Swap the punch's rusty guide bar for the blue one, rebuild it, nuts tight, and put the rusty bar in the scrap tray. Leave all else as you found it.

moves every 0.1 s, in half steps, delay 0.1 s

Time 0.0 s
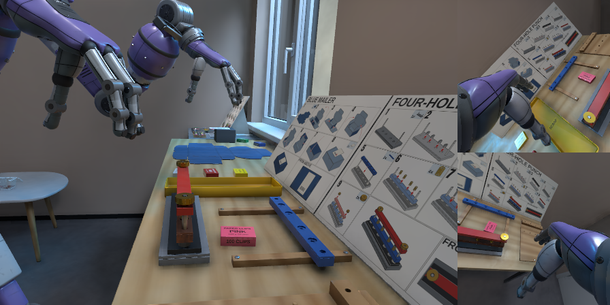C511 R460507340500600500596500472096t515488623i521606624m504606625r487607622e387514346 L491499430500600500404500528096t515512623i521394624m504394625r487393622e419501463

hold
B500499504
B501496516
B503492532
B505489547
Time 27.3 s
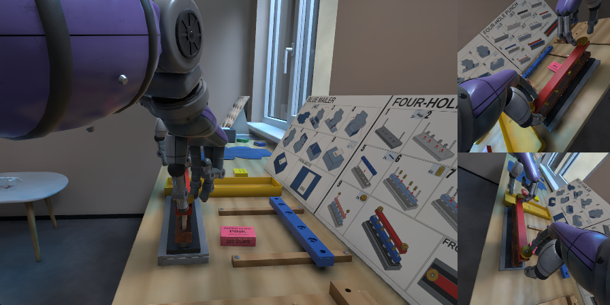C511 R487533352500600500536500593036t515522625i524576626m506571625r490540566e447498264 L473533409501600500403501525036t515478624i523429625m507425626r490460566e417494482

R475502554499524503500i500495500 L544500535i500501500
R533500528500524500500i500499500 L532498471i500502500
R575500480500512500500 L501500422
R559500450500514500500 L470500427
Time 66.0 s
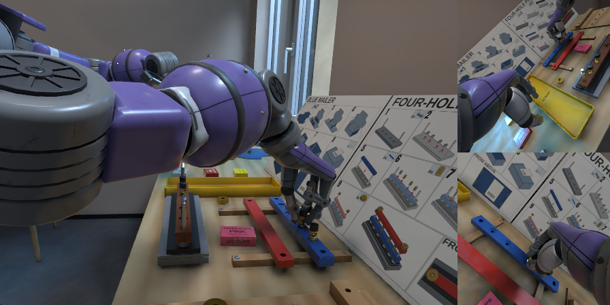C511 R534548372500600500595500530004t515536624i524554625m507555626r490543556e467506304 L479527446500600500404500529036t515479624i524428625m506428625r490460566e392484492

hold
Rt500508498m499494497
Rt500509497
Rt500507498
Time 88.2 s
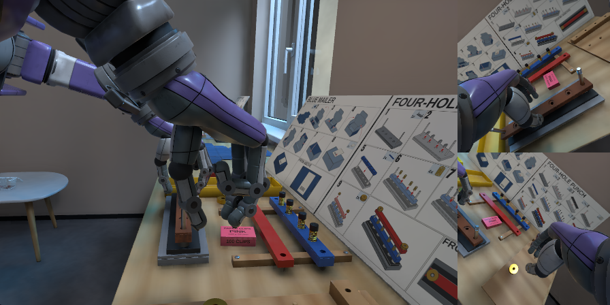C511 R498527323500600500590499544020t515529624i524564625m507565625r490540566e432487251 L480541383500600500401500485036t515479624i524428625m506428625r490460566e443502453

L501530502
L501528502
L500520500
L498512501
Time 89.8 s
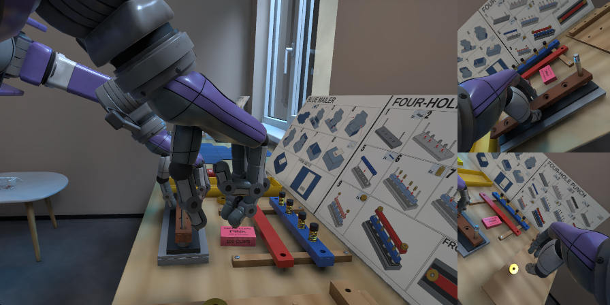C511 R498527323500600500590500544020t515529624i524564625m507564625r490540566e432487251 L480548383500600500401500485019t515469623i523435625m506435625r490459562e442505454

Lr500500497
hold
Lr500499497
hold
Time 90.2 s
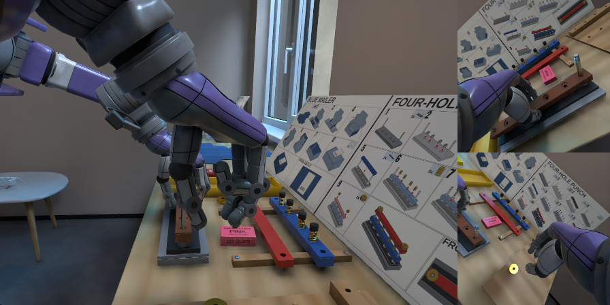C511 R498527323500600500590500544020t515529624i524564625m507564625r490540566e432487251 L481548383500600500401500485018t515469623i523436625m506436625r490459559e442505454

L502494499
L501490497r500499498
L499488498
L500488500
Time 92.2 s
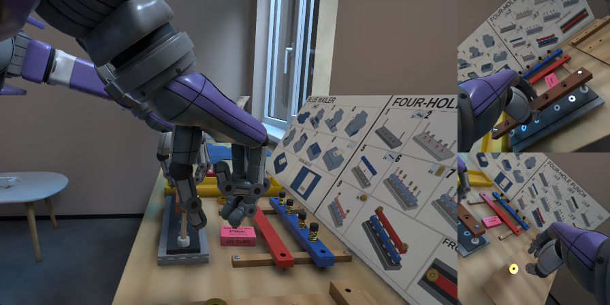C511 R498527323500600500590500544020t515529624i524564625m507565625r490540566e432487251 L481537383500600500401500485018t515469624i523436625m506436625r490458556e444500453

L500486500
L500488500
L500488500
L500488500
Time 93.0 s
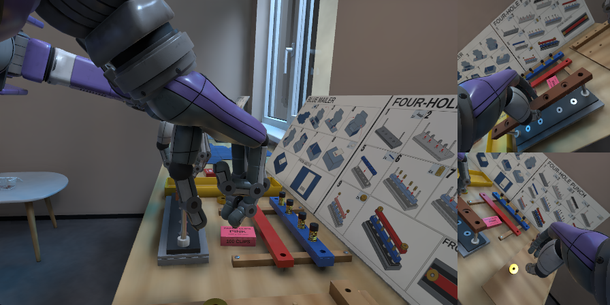C511 R498527323500600500590500544020t515529624i524564625m507564625r490540566e432487251 L481532383500600500401500485018t515469624i523436625m506436625r490458556e445497453

L500488500
L500486500e504488500
L499488498e505482502
L500488500e504478503
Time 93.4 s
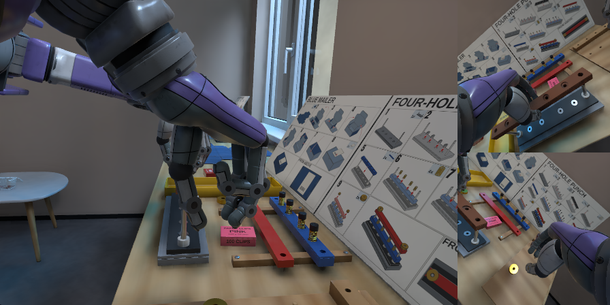C511 R498527323500600500590500544020t515529624i524564625m507564625r490540566e432487251 L481529383500600500401500485018t515469624i523436625m506436625r490458556e446495453

L500492500e502484504
hold
hold
hold
L500490500
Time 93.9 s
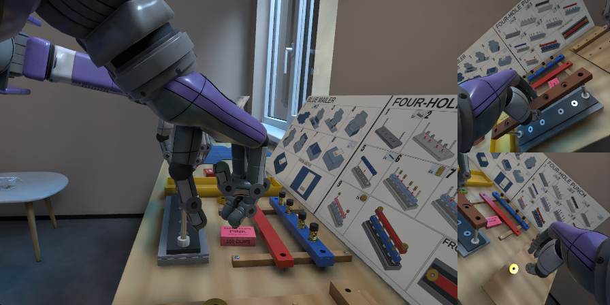C511 R498527323500600500590500544020t515529624i524564625m507564625r490540566e432487251 L481529383500600500401500485018t515469624i523436625m506436625r490458556e446493453

L501482502500502500500e502476508
L506476515499512498500
L511476533499526498500t501476491i499511496r500499500
R498500501 L518484554500542500500
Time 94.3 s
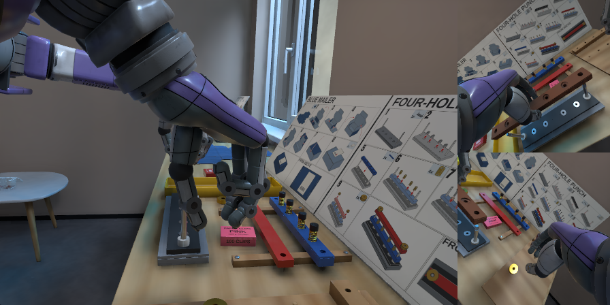C511 R498527322500600500590500544020t515529624i524564625m507564625r490540566e432487251 L481525385500600500400500491018t515469624i523436625m506436625r490458556e445490455

L524494566501556502500
L527502576501564502500
L528502578498566501500
L530502581497568499500e428490561
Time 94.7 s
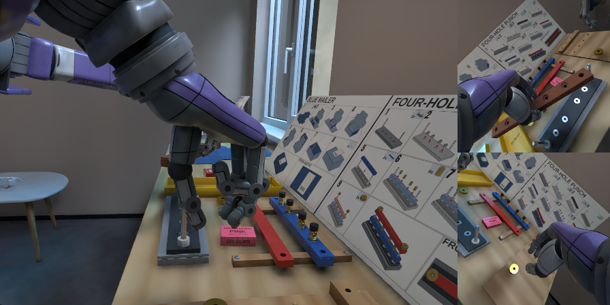C511 R498527323500600500590499544020t515529624i524564625m507564625r490540566e432487251 L486524399499600501405499531018t514469623i523436624m506436625r490457556e432488472

R503500501t500496500i500503500m500503500 L531502583499568498500
R510500506500502500500t500492500i500508500m500508500 L531502583499566498500
R522500515500506500500i500507500e525504514 L529502580500564500500
R544502531500510500500 L532502581500568500500
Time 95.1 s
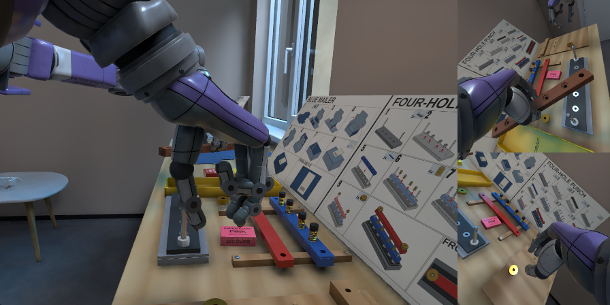C511 R499527324500600501590499543030t515524624i524569625m507570625r490540566e433487251 L492525416500600500430500572018t514469623i523436624m506436625r490457556e420487481

R563502546498514501500 L529504580500568500500
R578504556498518501500 L527508572500562500500
R585502561500520500500 L525514564500556500500
R587502565501520497500 L516540546500542500500
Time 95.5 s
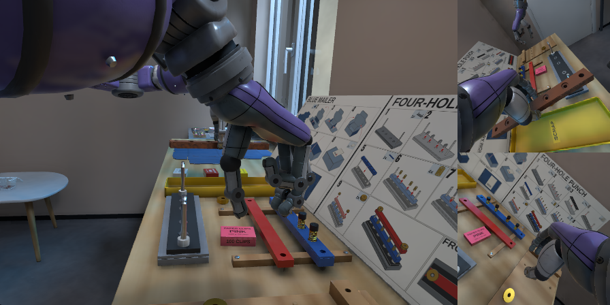C511 R513528334499600500594501533036t515522624i524572625m507572625r490540566e446492262 L498526433500600500471500596018t514469623i523436624m506436625r490457556e424489479

R587504565499520498500e571510587 L509568529502526499500
R586508563499520498500e563504589 L505594513502514499500
R578516556499518498500 L503602505
R558540541501514497500 L500588500
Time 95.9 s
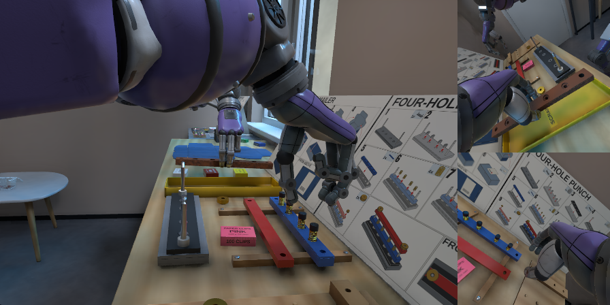C511 R531529348499600500598501519036t515521624i524572625m507572625r490540566e462495280 L500542438500600499488501599018t514469623i523436624m506436625r490457556e428494474

R533558523501508497500 L497560499
R514552509 L499538498e500510496
R504534503 L499524498t503476491i499511497
R500518500 L500512500
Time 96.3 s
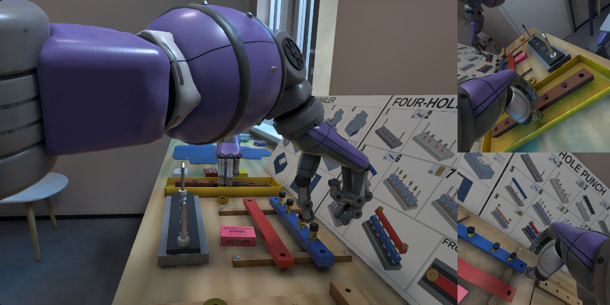C511 R537539352500600500599500514036t515521624i524572625m507572625r490540566e465499290 L500555438500600500488500599018t514469623i523436624m506436625r490457556e428500472

R499508498
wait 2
Lt502482494i499508498m499510496
Lt501494498i500503499m500504498
Lt500501500i500499500m500499500
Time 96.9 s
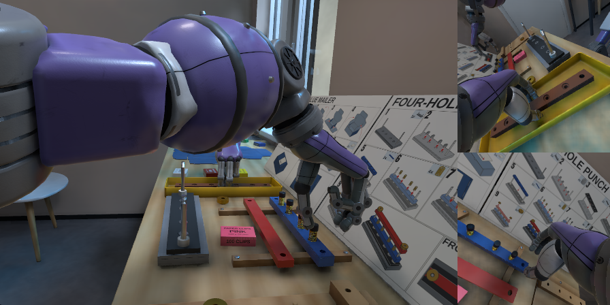C511 R537541352500600500599500514036t515521624i524572625m507572625r490540566e465500290 L499556438500600500488500599019t514469624i524436625m506436625r490457556e428500472

Lt500501500
Lt500501500i500498500m500498500
Lt500502500i500498500m500498500
Lt500502500i500497500m500497500
Lt500502500i500498500
hold
L500492500m500498500
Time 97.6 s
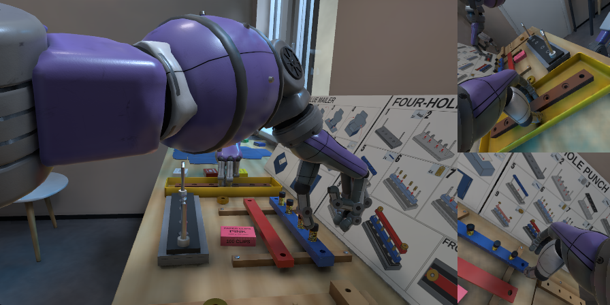C511 R537541352500600500599500514036t515521624i524572625m507572625r490540566e465500290 L499556438500600500488500599026t514474624i524432625m506433625r490457556e428500472

L502478499i500501500
L502456499m500498500
L502438499500498500500t500501500i499500500r500502505
L507426492500488500500i500499500m500500501r500503506
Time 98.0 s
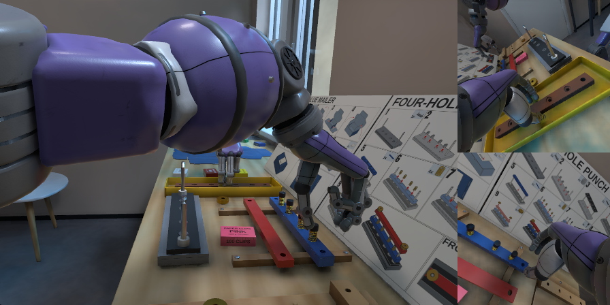C511 R537541352500600500599500514036t515521624i524572625m507572625r490540566e465500290 L500551438500600500488500599028t514474624i524432625m506431625r490457556e428499472

L516426483500476500500t501504500i500496500m500498500r500503507
L526444472500460500500t501504501r500501505e498474510
L535464463500446500500r500500504e499478507
L537484460500440500500
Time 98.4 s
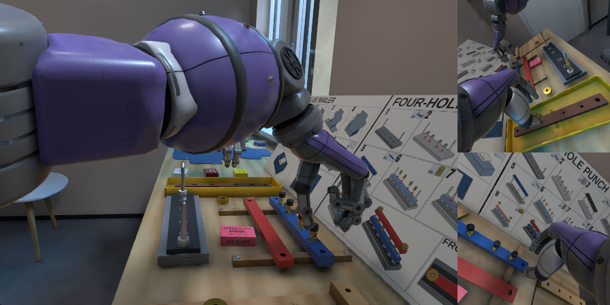C511 R537541352500600500599500514036t515521624i524572625m507572625r490540566e465500290 L503537435500600500471500596033t515477624i524429625m506429625r490460563e428493475

L541492458500438500500
L542498455499436498500
L542500455499436498500
L540502456499436498500
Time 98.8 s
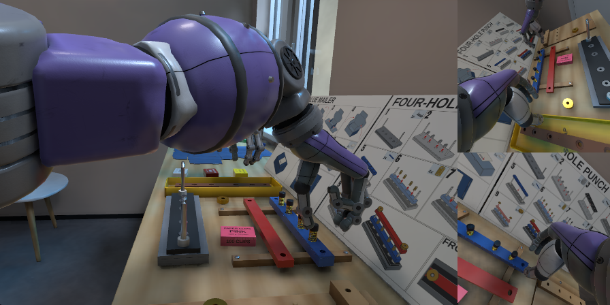C511 R537541352500600500599500514036t515521624i524572625m507572625r490540566e465500290 L511534426500600501432499573035t515479625i524428625m506428625r490460566e429491474

L542502455499436498500
L542502455499436498500e537490464
L540500456500436500500
L539502459502436499500
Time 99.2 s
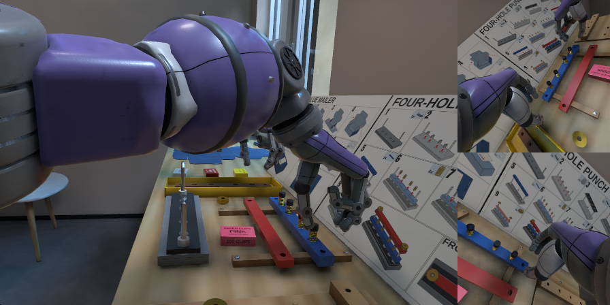C511 R537541352500600500599500514036t515521624i524572625m507572625r490540566e465500290 L521534416500600499404500530035t515478625i524428625m506428625r490460566e438489466

L538506461502440499500
L531514470502454499500
L522520477502468499500
L510526488502482499500
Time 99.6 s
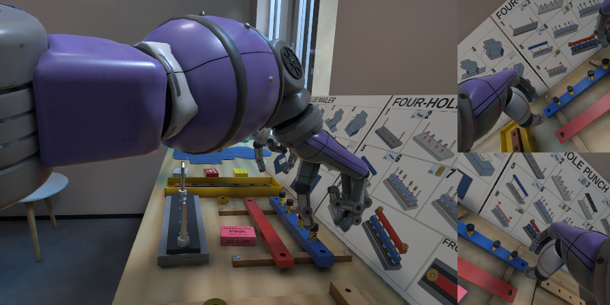C511 R537541352500600500599500514036t515521624i524572625m507572625r490540566e465500290 L528536409500600500400500494035t515478625i524428625m506428625r490460566e445489456

L503526496
L500518500
hold
hold
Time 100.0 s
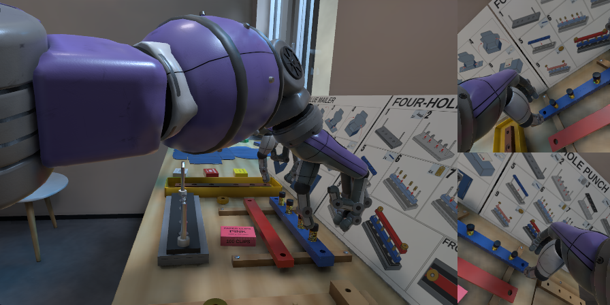C511 R537541352500600500599500514036t515521624i524572625m507572625r490540566e465500290 L529540408500600500401500486035t515478625i524428625m506428625r490460566e446492453

hold
R500514500 L500516500
R500532500 L500532500
R500548500 L500546500e498516496
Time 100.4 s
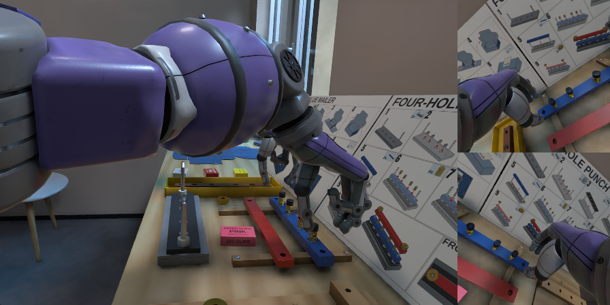C511 R537544352500600500599500514036t515521624i524572625m507572625r490540566e465502290 L529544408500600500401500486035t515478625i524428625m506428625r490460566e446494453

R500552500 L501550502e498516496
R498544501 L499544503
R501528502 L500530500
R501514502 L500514500
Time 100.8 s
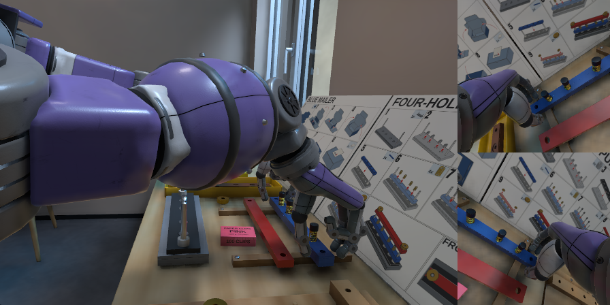C511 R537552352500600500599500514036t515521624i524572625m507572625r490540566e464505291 L529552408500600500401500487035t515478625i524428625m506428625r490460566e446496452

L500506500
hold
Rt500502500i500497500m500497500 Lt500496500i500502500m500502500
Rt500508500i500491500m500492500 Lt500490500i500507500m500508500
Rt500511500i500488500m500488500 Lt500488500i500511500m500512500
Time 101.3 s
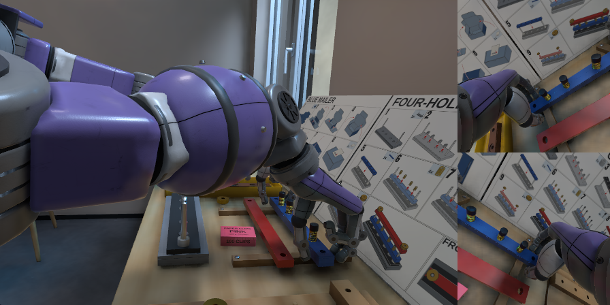C511 R537553352500600500599500514035t515522624i524571625m507572625r490540566e463506291 L529553408500600500401500487034t515478625i524429625m506428625r490460566e446497452

Rt500510500i500494500m500493500 Lt500494500i500510500m500507500
Rt500498500i500500499m500498500 Lt500499499i499500500m500501500
Rt501509497i499494498m499496498r500500499 Lt501488496i499502499m500504498r500500499
Rt502519493i498488496m499491495r500500497 Lt502477492i498507497m500508496r500500497
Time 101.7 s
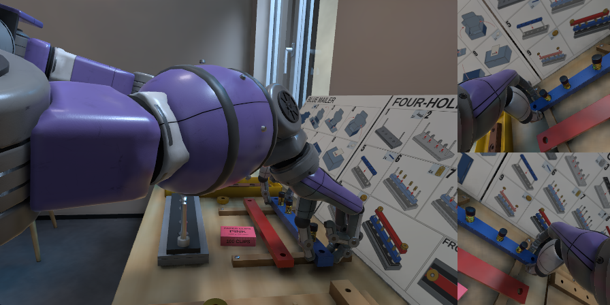C511 R537553352500600500599500514021t515528625i524564626m507564626r490540566e463506291 L530553408500600500401500487021t515472625i524436626m506436626r490460566e446497452

Rt503528490i498485495m499487494 Lt503471489i498513496m499513494
Rr500500497 Lr500500497
Ri497485495r500500497 L500498500i498513496m499514494r500500497
R500498500
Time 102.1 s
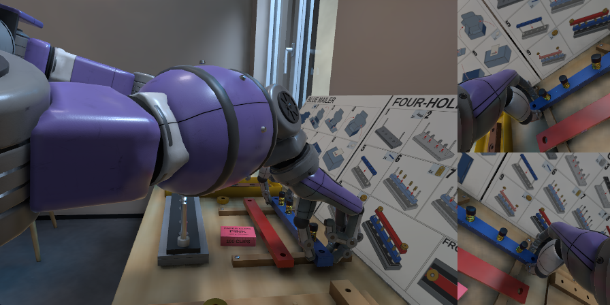C511 R537553352500600500599500514018t515529624i524563625m506563625r490540562e463506291 L529553408500600500401500487018t515469624i523436625m506436625r490460562e446497452

R500494500r500500497 L500494500r500500497
R500490500 L500490500
R499482498r500501497 L500482500r500499497
R499472498e505482497 L500472500
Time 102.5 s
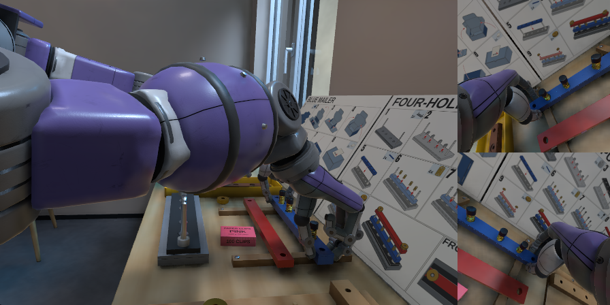C511 R537551352500600500599500514018t515529624i523563625m506563625r490541558e464505291 L529551408500600500401500487018t515469624i523436625m506436625r490459558e446496452

R500450500e509472495 L500448500
R498428501r500501499e509468495 L498428501r500499499
R489414501e508464494 L490414503
R479410500 L479410502
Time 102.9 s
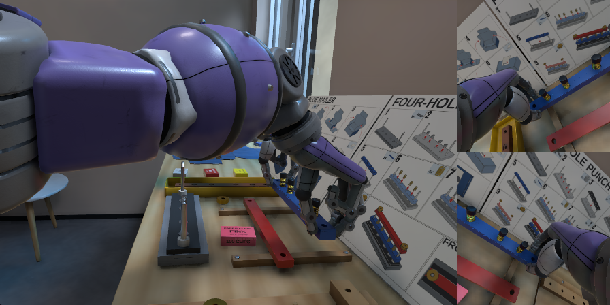C511 R537538353500600501599500514018t515529624i523563625m506563625r490542557e465499290 L529538408501600500401501487018t515469624i523436625m506436625r490458557e446490454

R458426502r499501499 L456426503r500499499
R438446504 L435446505498498501500
R417466506 L415466507e467484552
R404482508 L403482509e462490552
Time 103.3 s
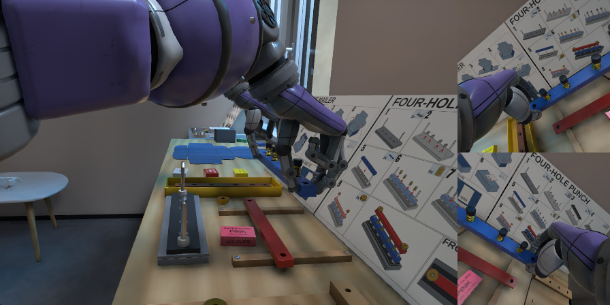C511 R524525353501600501599499514018t515529624i523563625m506563625r489543556e464495285 L516525409501600500401501486018t515469624i523436625m506436625r490457556e441485462

R396494508 L394494509e458496552
R397498507498498501500 L396498508501498502500e457500548
R395500507 L393502507e460500540
R399502506 L396502508e459500538
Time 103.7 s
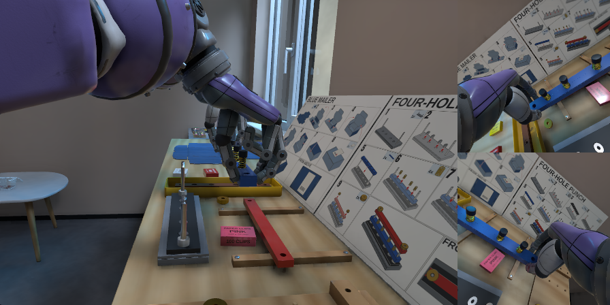C511 R505524354501600500599499515018t515529624i523563625m506563625r489543556e461496280 L497524410501600500401501485018t515469624i523436625m506436625r490457556e434485470

R406506507 L404504508e462502534
R421508506 L420508507e469504526
R449514502 L448516505e479508516
R473520501t502526490i499486495 L472520503e489508506
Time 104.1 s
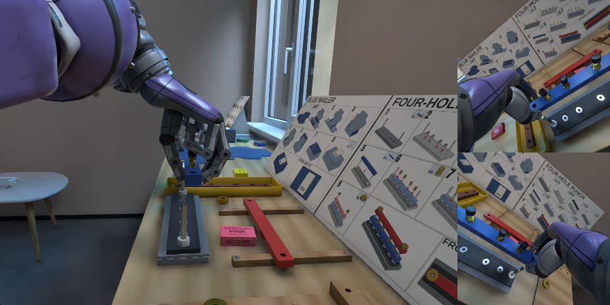C511 R487525355501600500599499515018t515529624i523563625m506563625r489543556e459497278 L478525411501600500401501485018t515469624i523436625m506436625r490457556e426485477

R489516501 L489514501
hold
R500500500501498502500
R500500500
